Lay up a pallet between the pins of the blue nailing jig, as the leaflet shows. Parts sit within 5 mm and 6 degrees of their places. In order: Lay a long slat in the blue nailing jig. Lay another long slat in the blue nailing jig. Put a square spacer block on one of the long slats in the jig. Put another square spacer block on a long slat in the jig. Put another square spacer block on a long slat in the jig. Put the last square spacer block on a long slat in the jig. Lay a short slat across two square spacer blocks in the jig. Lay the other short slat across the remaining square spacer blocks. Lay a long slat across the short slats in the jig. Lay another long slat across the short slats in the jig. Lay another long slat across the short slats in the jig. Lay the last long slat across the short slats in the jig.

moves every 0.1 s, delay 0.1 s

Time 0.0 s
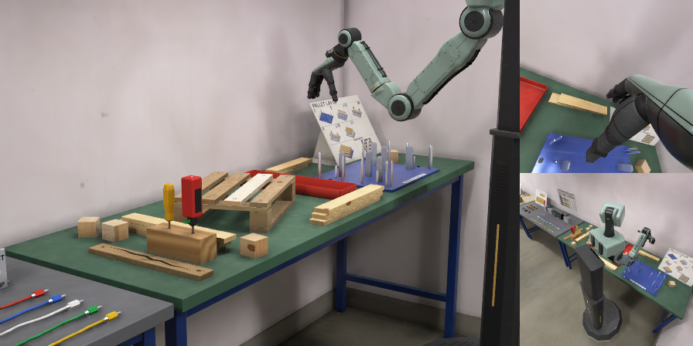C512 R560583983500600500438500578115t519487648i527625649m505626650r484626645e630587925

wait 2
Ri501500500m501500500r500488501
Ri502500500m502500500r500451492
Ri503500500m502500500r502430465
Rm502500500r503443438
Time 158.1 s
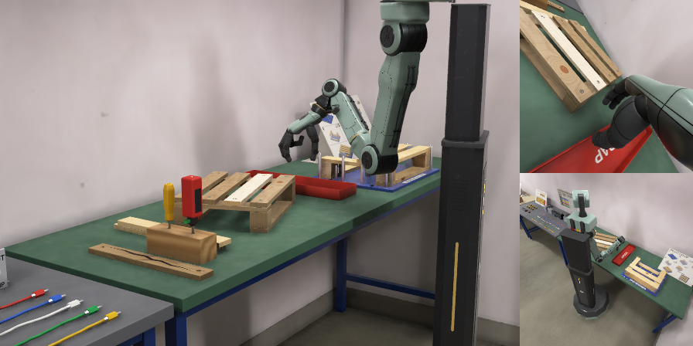C512 R532628896501600500401501489067t519513649i530599650m509599650r487548579e596620844

R450501446499489501500
R450500445499489502500
R451500444499488502500
R451500444499488501500
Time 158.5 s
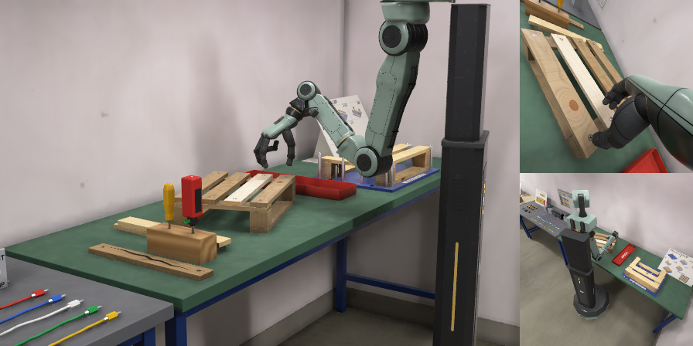C512 R511628872501600500404501472067t519513649i530599650m509599650r487548579e590620838

R452500444499489501500
R452500443499489502500
R453500443499488502500
R454500443499488501500
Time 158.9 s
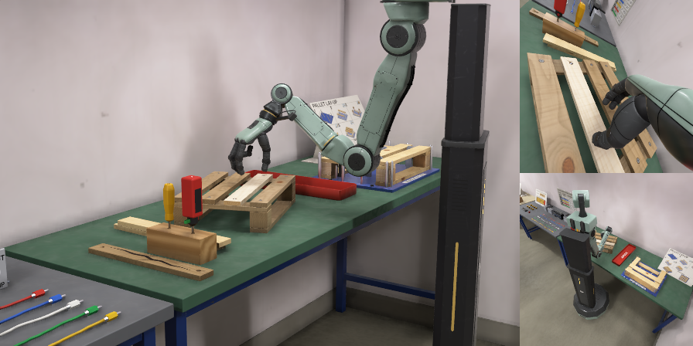C512 R490628848501600500410501456067t519513649i530599650m509599650r487548579e580618835

R454500442499489501500
R454500441499489502500
R454499441499488502500
R455499442499488501500
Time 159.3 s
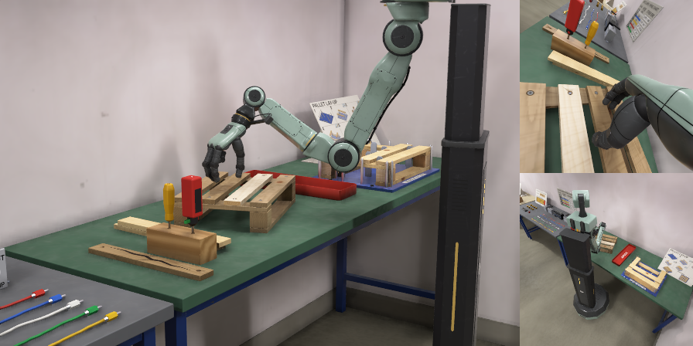C512 R471628822501600500419501441067t519513649i530599650m509599650r487548579e565613830

R455500442499489501500
R456501444499489502500
R458501446499490502500
R463505452499491502500
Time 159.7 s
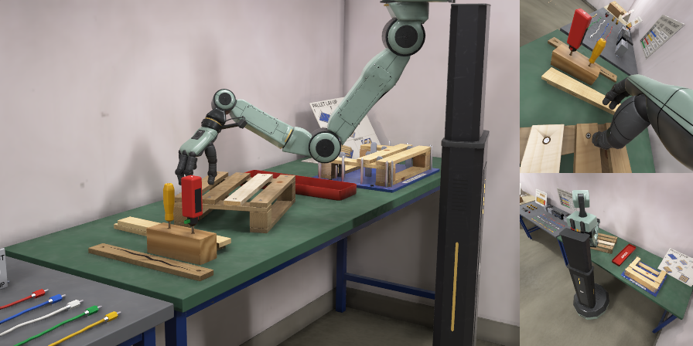C512 R452629797502600500431501428067t519513649i530599650m509599650r487548579e548603822

R468511459499492502500
R474518467500493502500
R481526475500495501500
R488527484
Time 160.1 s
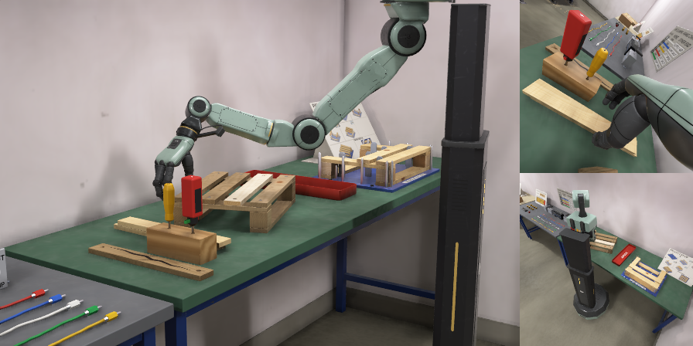C512 R438633779501600501440501420067t519513649i530599650m509599650r487548579e535592814

R494520494499499502500
R498512499
R500507500
R500504500
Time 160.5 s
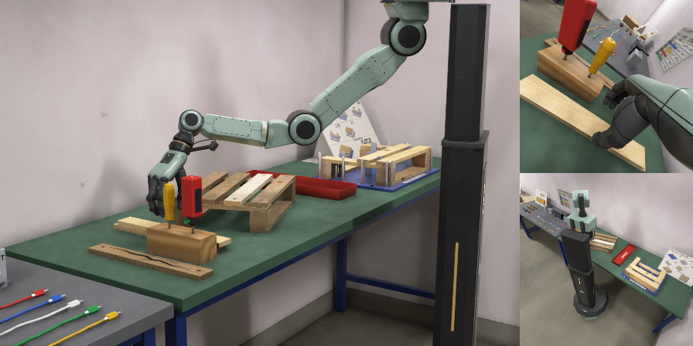C512 R434642774501600500443500418067t519513649i530599650m509599650r487548579e533589813

hold
hold
hold
hold
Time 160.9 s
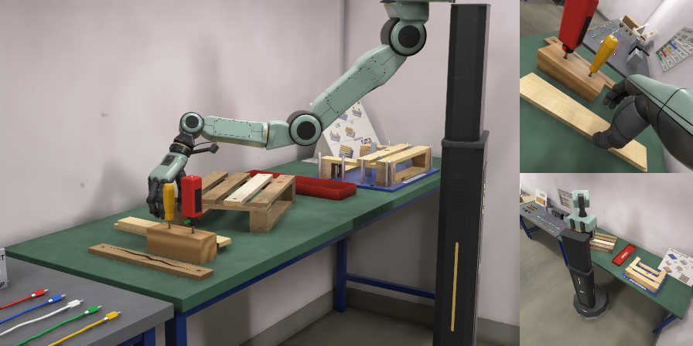C512 R434643774500600500442500418067t519513649i530599650m509599650r487548579e533589813

R501510500t500498500i500502500m500501500
R501521499
R500527499t500499500
R499526500
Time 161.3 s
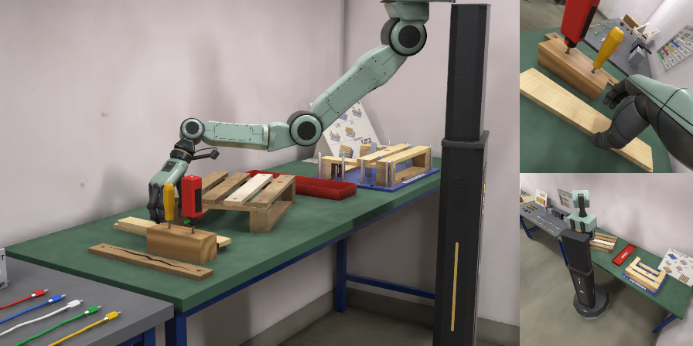C512 R435648774500600500442500418069t519512649i530600650m509600650r487548579e533590813

R500521500
R501514500
R501506500
R501502500
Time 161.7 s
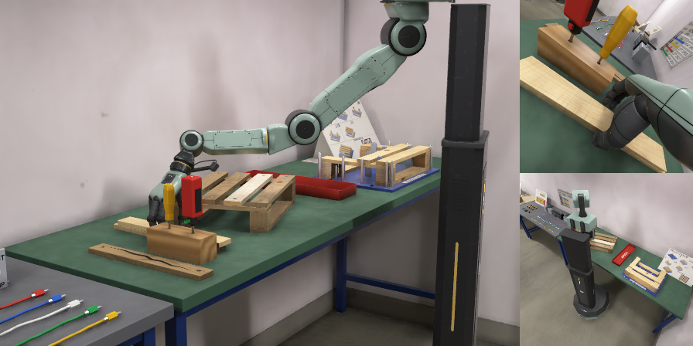C512 R435657774500600500442500418069t519512649i530600650m509600650r487548579e532589812

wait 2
Rt500502500i500499500m500498500
Rt500505500i500495500m500495500
Rt500508500i500492500m500492500
Rt500510500i500490500m500490500
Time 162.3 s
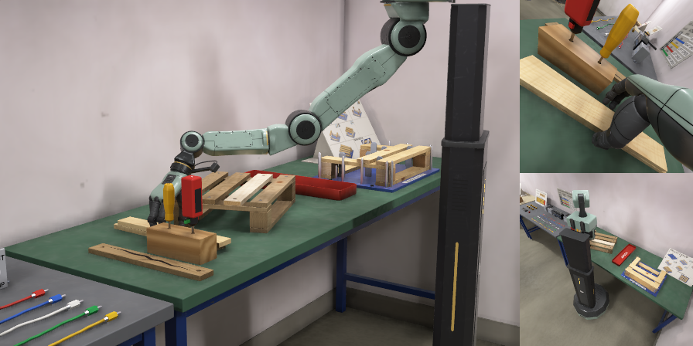C512 R435658774500600500442500418066t519514649i530599650m509598650r487548579e533589812

Rt500509500i500495500m500495500
Rt500498500i500495500m500495500
Rt501506499i500496499m499496499
Rt502522496i499489498m499489497r500500497
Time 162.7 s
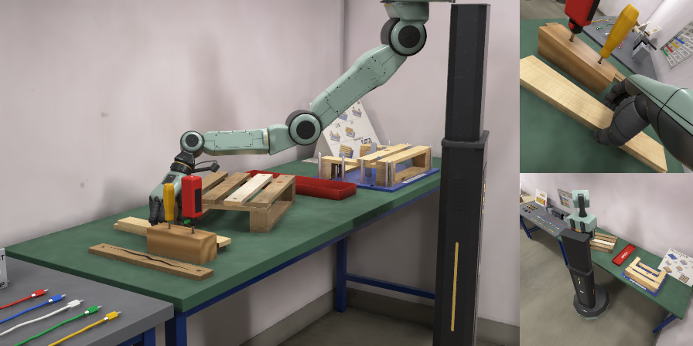C512 R435658774500600500442500418052t519519649i530591650m509591650r487548579e533589812

Rt503538490i499484496m499484495r500500496
Rt504541488i498482496m499482494
R500497500t504541488i498479496m499480494r500500497
R500484500t503539489r500500497
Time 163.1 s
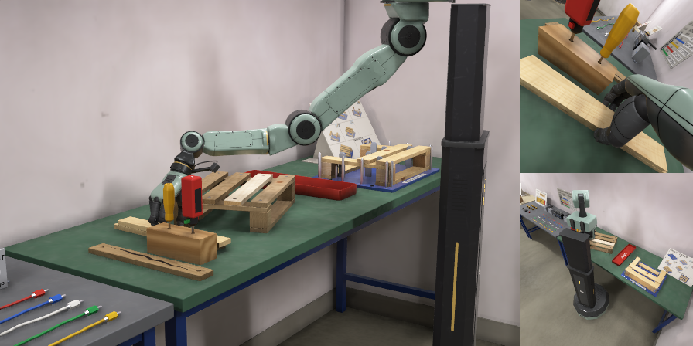C512 R435658774500600500442500418049t519522648i530589650m508589650r487549576e533589812

R500469501t503536490i499480496m500481494r500500497
R503456504500501500500t502532492i499483496m500484495r500501497
R508450509500502500500t502526494i499487497m500487496r500501497
R514455517500504499500t501521496i499489498m500490497r500501497
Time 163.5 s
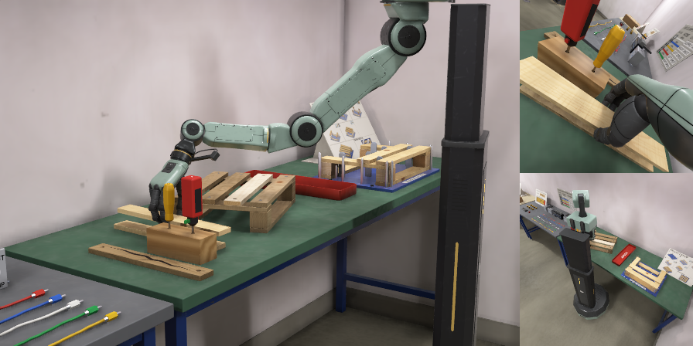C512 R435646775500600500442500419049t519521649i531589650m508589650r487549572e534591813

R519464524500505499500t501519497i499491499m500491498r500501497
R526476532500506499500t501518497
R532486540500508499500t501520496i499490498r500502498
R537493547500509499500t501523496i499489498m499489497
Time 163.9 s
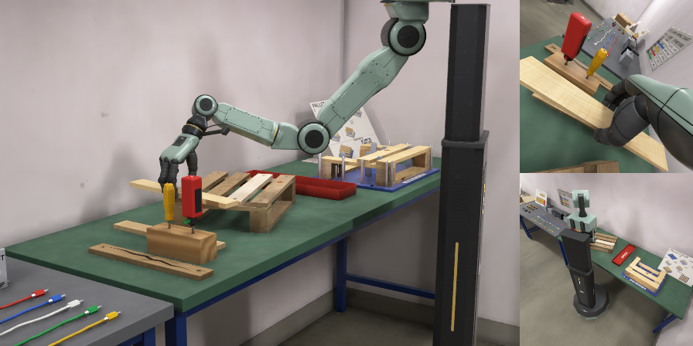C512 R443630785499600500436499423050t519520649i531589650m509589650r487550568e541598817

R542497553500510499500t502525495i499487497m499487496
R546500557500512498500t502527494
R547501558501512498500t502528494i499486497
R546501557501511498500t502529494m499486496
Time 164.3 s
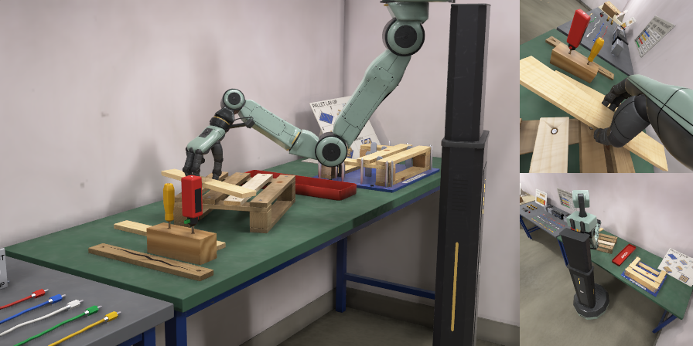C512 R461628807499600499425499434049t519521649i531589650m508589650r487552567e557609826

R546500557500512498500
R546500558500512499500
R547501558501511499500m500486496
R547501558501511498500
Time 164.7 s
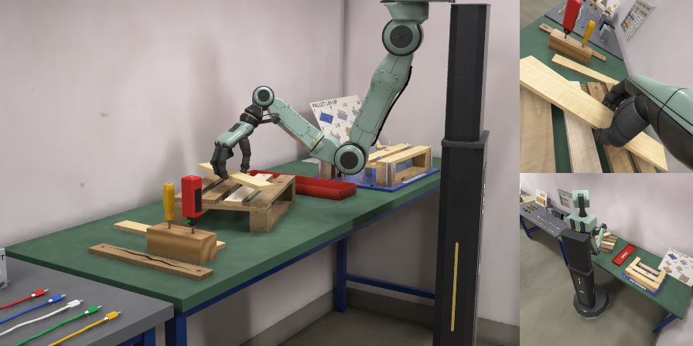C512 R480628833499600499414498449049t519521649i531589650m508589650r487552567e574617832

R546500558501512498500
R546500558501512499500
R546500557501512499500t503528494
R547500557500512498500
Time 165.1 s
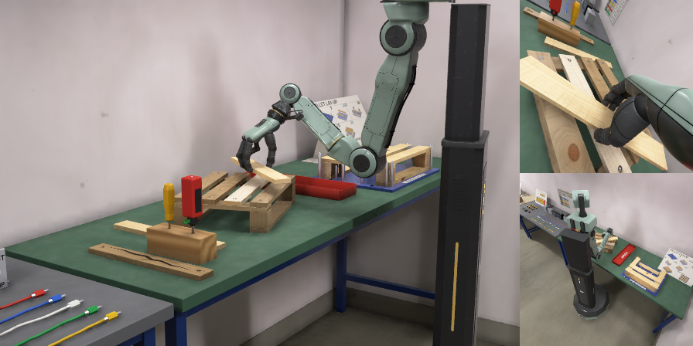C512 R500628858499600500406498465049t519521649i531589650m509589650r487552567e587620836

R547500558501512498500
R546500558501512499500
R546500558501511499500
R547500558501511498500
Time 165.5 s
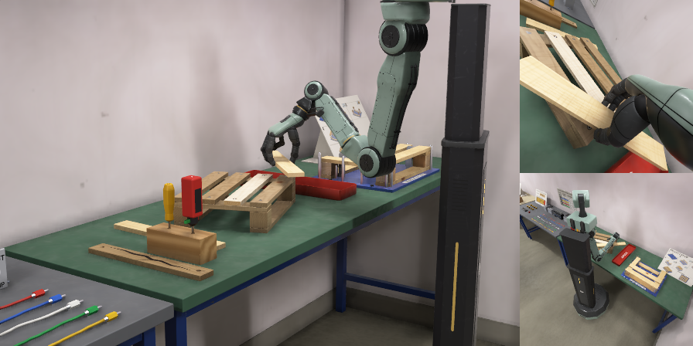C512 R520628883499600499402498483049t519521649i531589650m509589650r487552567e594620839

R547500558501512498500
R546500558500512499500
R546500558500512499500
R546500558501512498500
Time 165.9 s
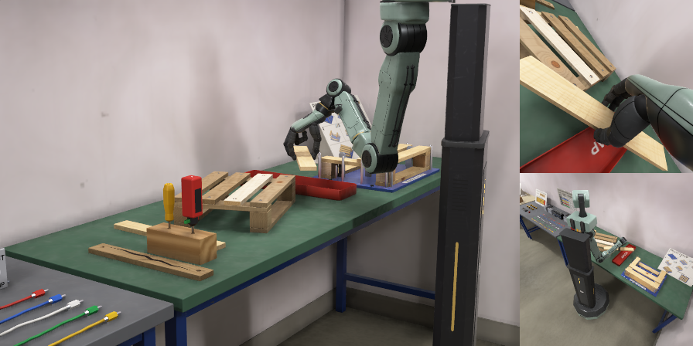C512 R540628909499600499400499500049t519521649i531589650m509589650r487552567e598619848

R547499558501512498500
R547499558501512499500
R547499558501512499500
R547499558501512499500
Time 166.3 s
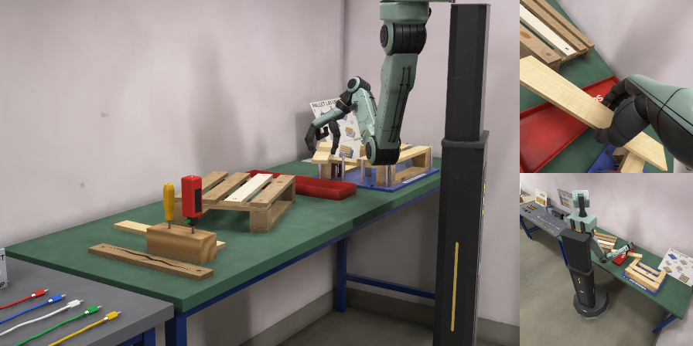C512 R560628934499600499402500518049t519521649i531589650m509589650r487552567e602615862

R547499558501512499500
R547499558502512499500
R547499558502512499500
R546499557501512500500
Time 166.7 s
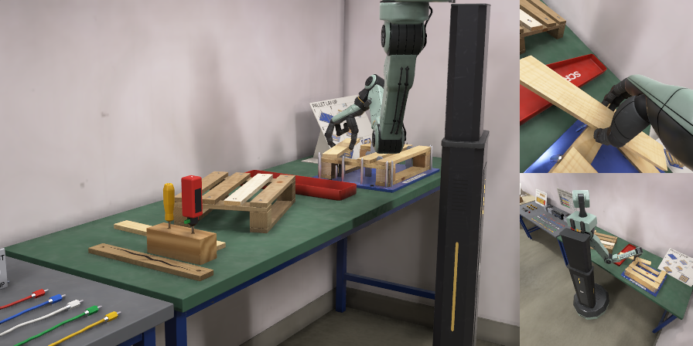C512 R580628960500600499406500535049t519521649i531589650m509589650r487552567e609607877

R545499555501512500500
R541499550502511499500
R534499541502509499500
R525498530501506499500
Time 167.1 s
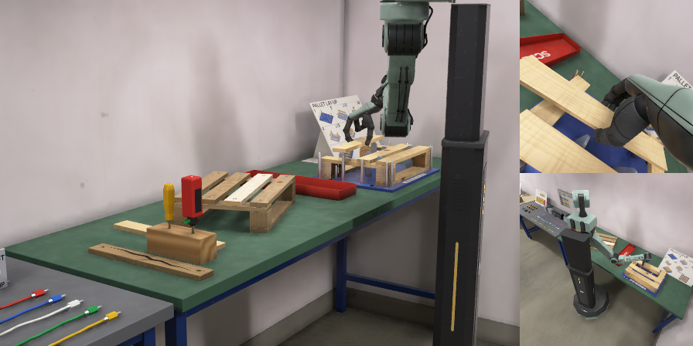C512 R599628983499600499414500550049t519521649i531589650m509589650r487552567e617595891

R516498519501504499500
R508499511
R504500506502502499500
hold
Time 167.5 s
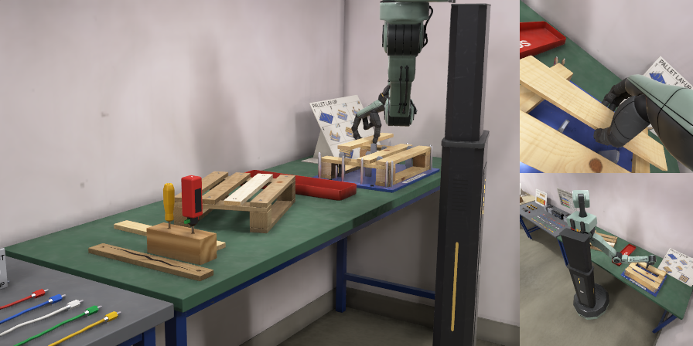C512 R606628993500600499417500556049t519521649i531589650m509589650r487552567e621588898

R501499501
hold
hold
hold
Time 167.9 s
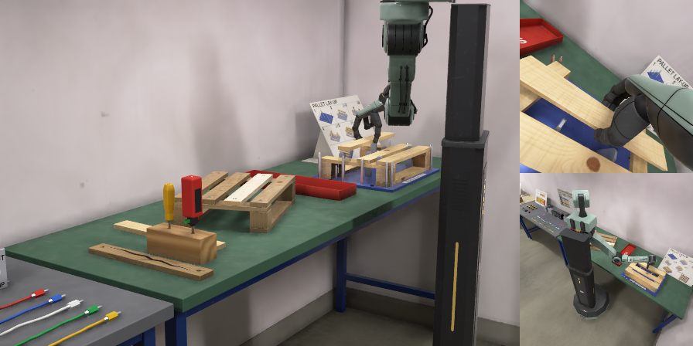C512 R607628994500600500418500557049t519521649i531589650m509589650r487552567e621588898

R501507500500500501500
R502515501
R502520501
R500520501
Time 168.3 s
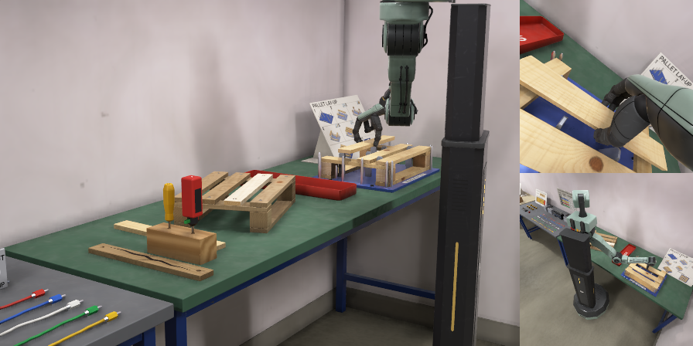C512 R607632994500600500418500557049t519521649i531589650m509589650r487552567e621588898

R500515499
R500508499
R500504499
hold
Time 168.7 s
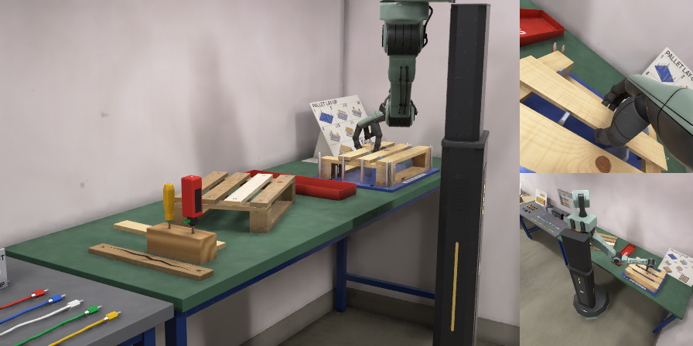C512 R607638994500600500418500557049t519521649i531589650m509589650r487552567e621589897

R500501500t504528494i498486497
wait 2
Rt502514498i499493499m500493498
Rt499500500i501500500m500499500
Rt500499500i500501500m500501500
hold
Rt500500499i500501500m500501500
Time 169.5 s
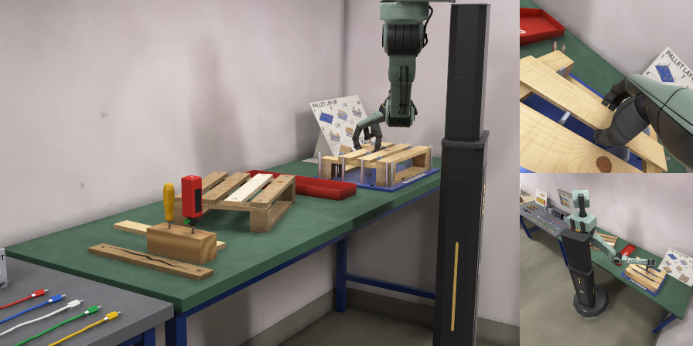C512 R607638994500600500418500557053t519518649i531590650m509591650r487552567e621589897

Rt500499500i500501500m500501500
Rt500496500i500505500m500505500r500500501
Rt500493500i500508500m500509500r500498505
Rt500496500m499507500r500498506
Rm499503500r500499506
Rr500499506
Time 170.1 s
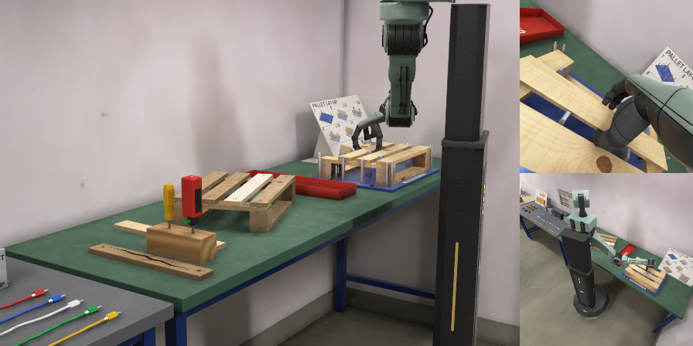C512 R607639994500600500418500557066t519513648i531598650m509599650r487550571e621589897

Rr500499506
R498493497t501500500r500499504
R494481493500499500500r500499502
R486476483500496500500
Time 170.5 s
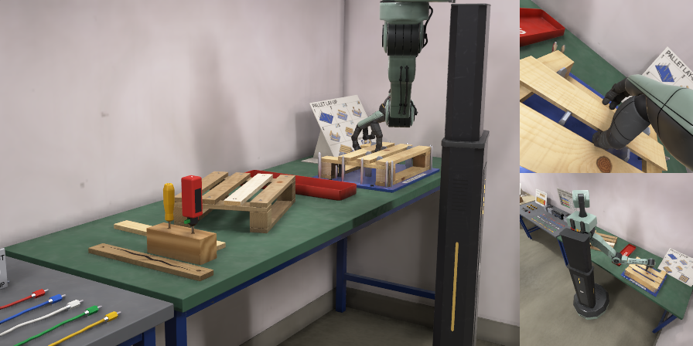C512 R607638994500600500418500557067t519513648i531599650m508599650r487549579e621589897

R475479471500493500500t499500500r500500501
R466487459499491500500
R459493451499490500500
R454498446499489500500
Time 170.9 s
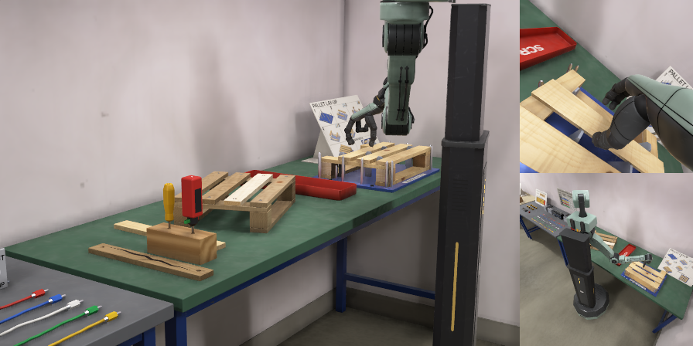C512 R597629982500600501413499549067t519513648i531599650m508599650r487549580e616597890

R453500444499488501500
R453501444498488501500
R453501444498488500500
R453500444499488500500
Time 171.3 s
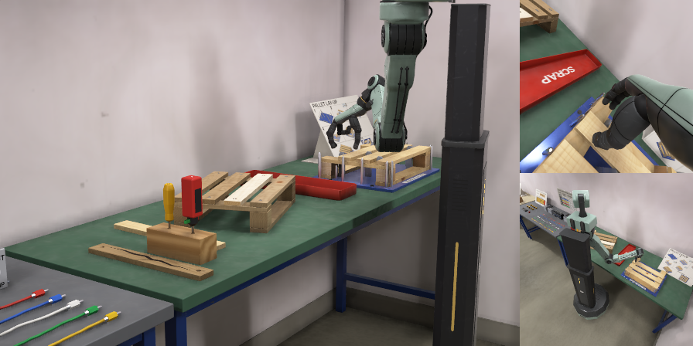C512 R578628958500600501406499534067t519513648i531599650m508599650r487549580e608608875

R453500444499488501500
R453501444498488501500
R454501444498488500500
R454500444499488500500
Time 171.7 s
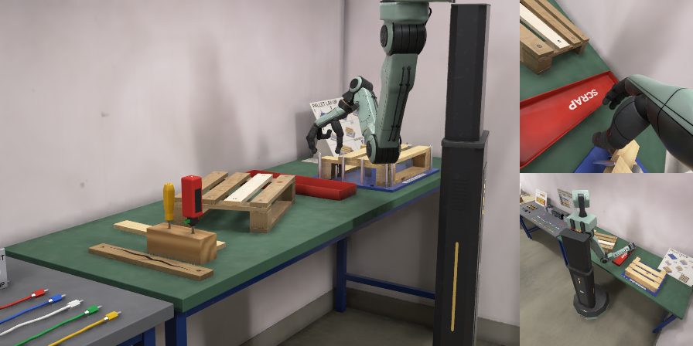C512 R558628934500600501401500517067t519513648i531599650m508599650r487549580e601615860

R453500444499488501500
R453501444498488501500
R453501444499488501500
R453500444499488501500
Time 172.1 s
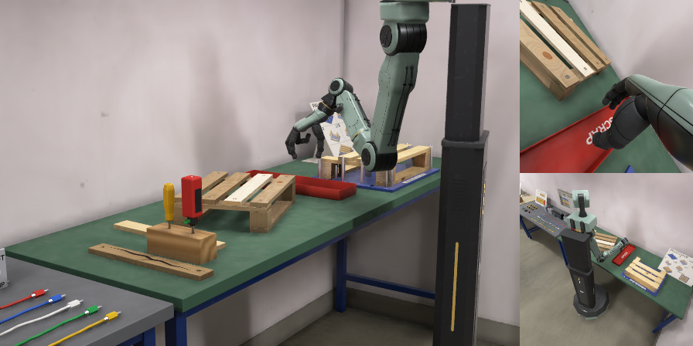C512 R538628909501600501400501500067t519513648i531599650m508599650r487549580e596619849

R454500444499488501500
R453500444499488501500
R453500444499488501500
R453500444499488501500
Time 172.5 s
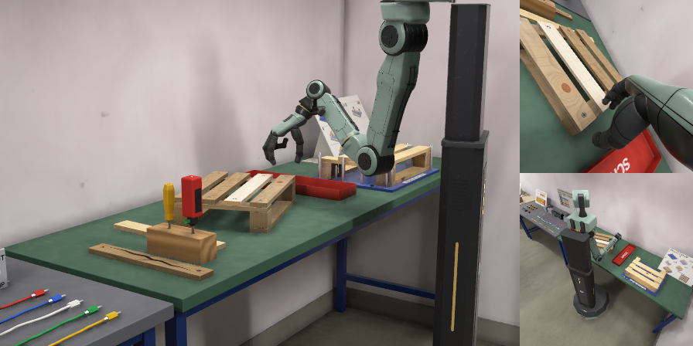C512 R518628885501600501402501482067t519513648i531599650m508599650r487549580e592620841

R453500444499488501500
R453500444499488501500
R453500444499489501500
R454500443499488502500
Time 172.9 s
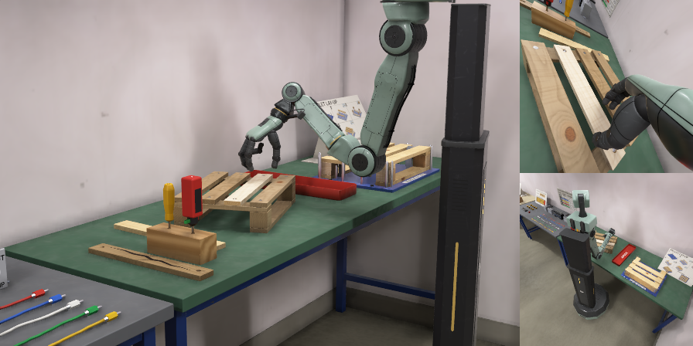C512 R501628863501600501406502467067t519513648i531599650m508599650r487549580e584619837

R453500443499488502500
R453500444499488501500
R453499444499488501500
R453500444499489501500
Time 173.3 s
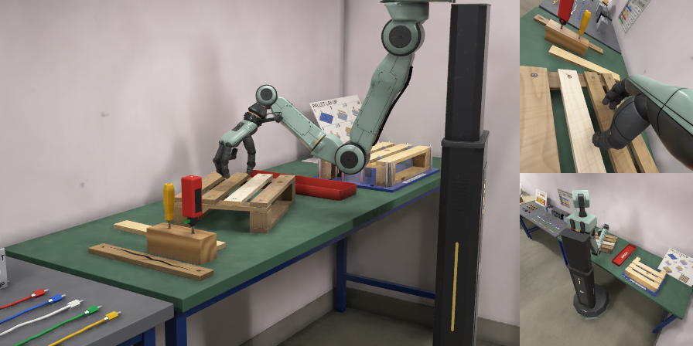C512 R479628836501600501414502449067t519513648i531599650m508599650r487549580e571615833

R454500444499489501500
R454499443499488502500
R453499443499488502500
R455500445499489501500
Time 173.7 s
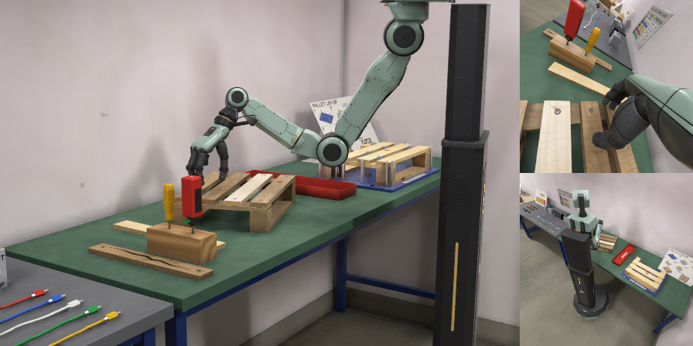C512 R459628811501600501424502435067t519513648i531599650m508599650r487549580e555608827

R459502450499490501500
R462504454499491502500
R468511461499492502500
R474519467499493502500
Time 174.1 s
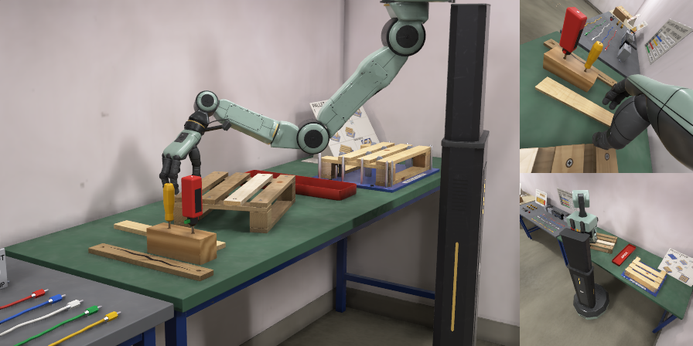C512 R441630789502600501435502424067t519513648i531599650m508599650r487549580e538595819

R480526475499495502500
R486532484499497502500
R493530491
R497520496
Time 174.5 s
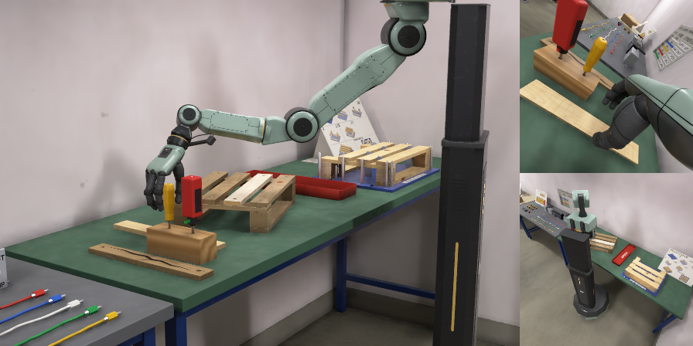C512 R432640778501600501442501419067t519513648i531599650m508599650r487549580e530586814

R500511499
R500506500
R500503500
R500501500500500500500
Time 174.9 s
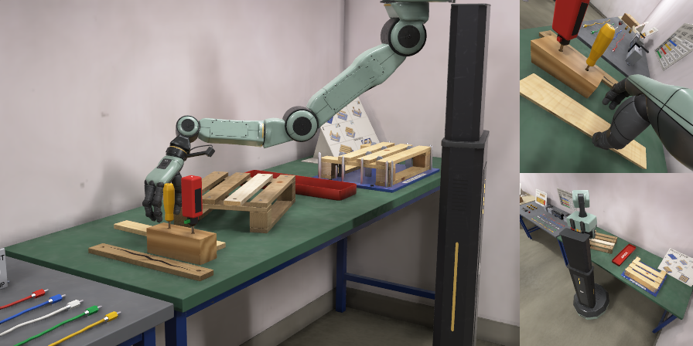C512 R431647777500600500442500419067t519513648i531599650m508599650r487549580e530586813

R500501500
hold
hold
R500510500t500499500i500502500m500502500
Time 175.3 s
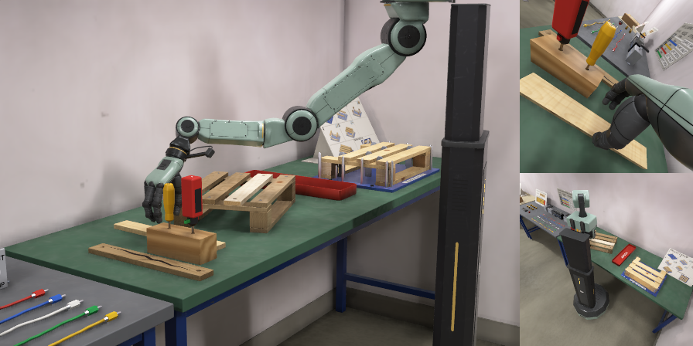C512 R431647777500600500442500419067t519513648i531599650m508599650r487549580e530586813

R500521500t500498500
R500526500
R500525500
R500520500
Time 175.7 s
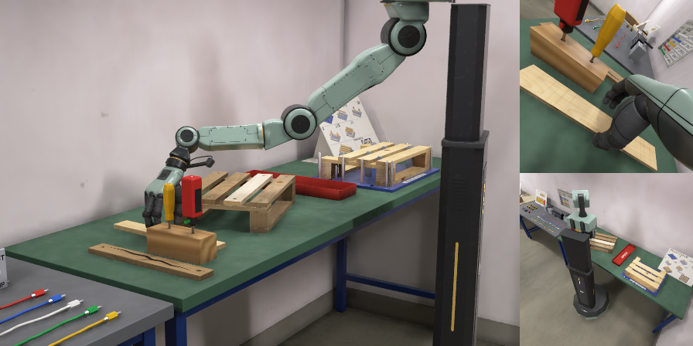C512 R431656777501600500442500419070t519512648i531601650m508601650r487549580e529585813

R500513500
R500507500
hold
hold
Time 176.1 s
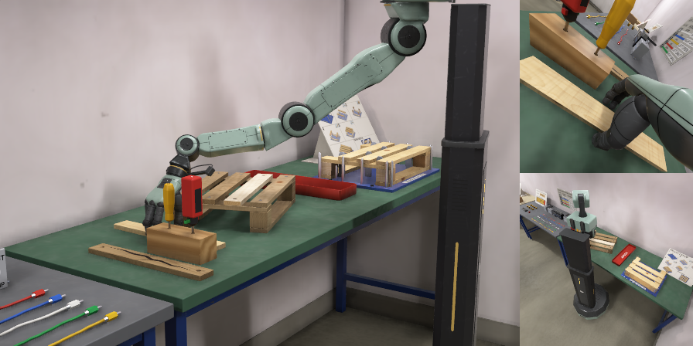C512 R431661777500600500442500419070t519512648i531601650m508600650r487549580e527583813

R501500500500501500500t501503500i500498500m500498500
Rt501506500i500495500m500495500
R500500500t500509500i500492500m500491500
Rt500510500i500490500m500490500
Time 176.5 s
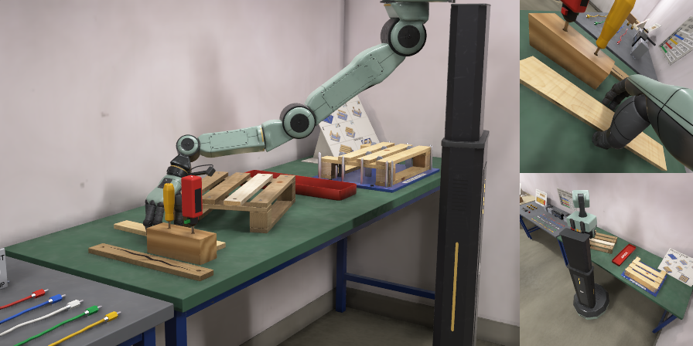C512 R431661777500600500441500419063t520516648i531597650m508597650r487549580e528584813

Rt500502500i500498500m500499500
Rt501515498i499493499m500494498r500500498
Rt502530493i498487497m500487496r500500496
Rt503538489i498481496m499482494
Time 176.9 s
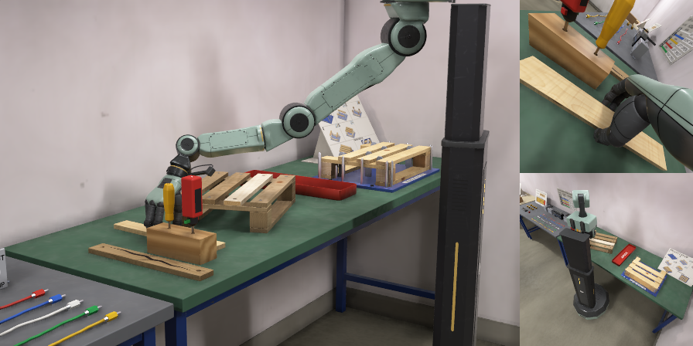C512 R431661777500600500441500419051t520522648i531592650m508592649r487549579e528583813

R500498500r500500496
R500485500t504538488i498478495m499479494r500500497
R500469500r500500497
R501457502t503538489i498479496r500501497
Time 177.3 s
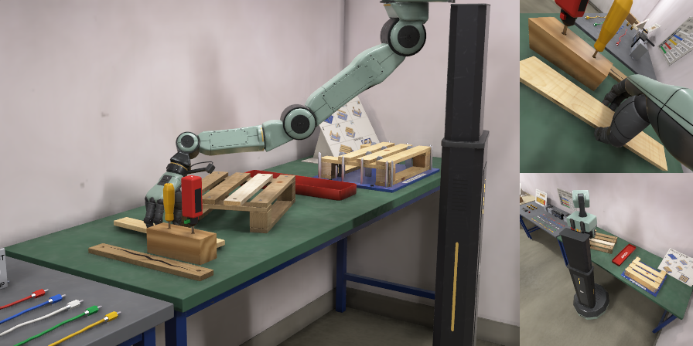C512 R431657777500600500441500419048t520524648i530591650m508591649r487549574e529585813

R504452505t503536490i499480496m500481495r500501497
R508453510500501500500t502533491i499481497m500483496r500501497
R512460518500503499500t502530492i499484497m500485496r500501497
R518468525500505499500t502527493i499485497m500486496r500501497
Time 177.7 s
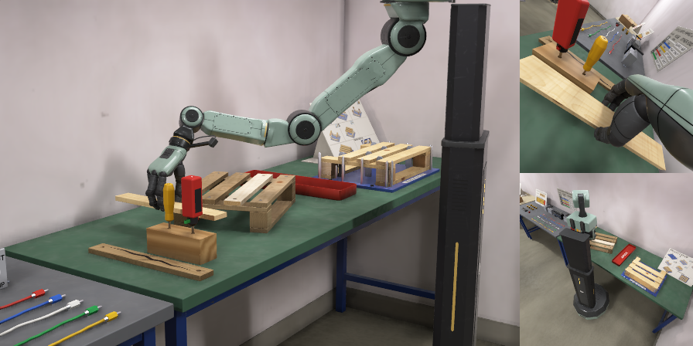C512 R433639779499600500441499420049t520523648i531591650m508591650r487550570e533589815

R524477534500507499500t501524495i499487498m500487497
R530486542500508499500t501521496i499488498m499489497r500501499
R536493551500510499500
R540497557500511499500t502524495m499488497
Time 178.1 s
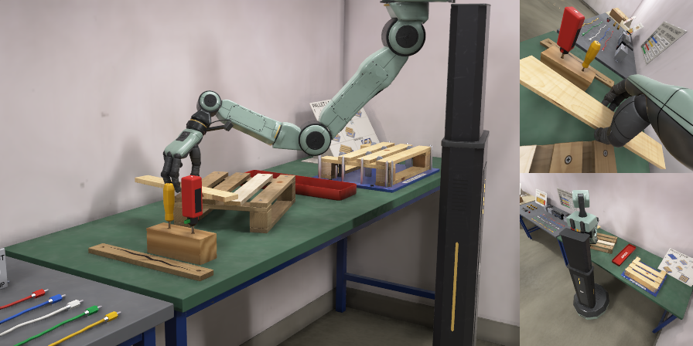C512 R444628796499600500431499427049t519522649i531590650m508591650r487551567e542598821

R543500560500511498500t502528494i498486498m500487497
R543500561500512498500t503531492i498485497m500485496
R543500561501512499500t503532492i498484497
R544500561501512499500i499484497
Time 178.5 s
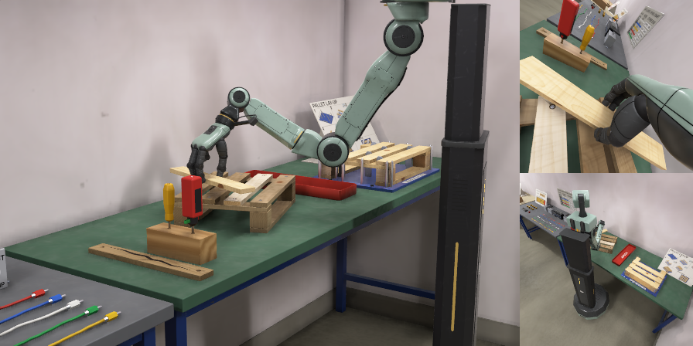C512 R463628822499600499419499441049t519522648i531590650m508591650r487551567e558609830

R544500561500511498500t503531493
R543500561500511498500
R543500561501512499500t503529493i498485497
R544500561501512499500
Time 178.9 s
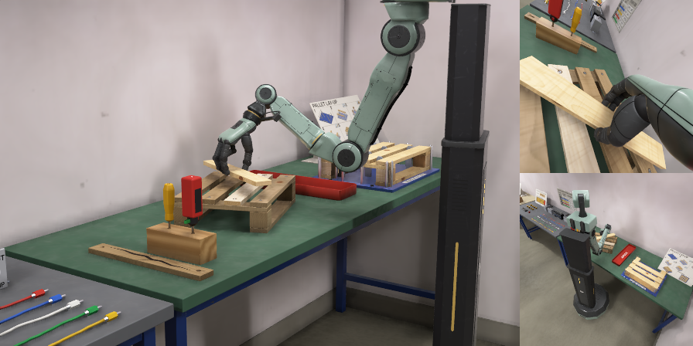C512 R481628849499600499410499456049t519522649i531590650m508591650r487551567e572615837

R544500561501512498500t502527493i499486497m499487496
R543500561501512498500t502527494i499487498
R543500561501512499500t502526494
R543500561501512499500t502527494
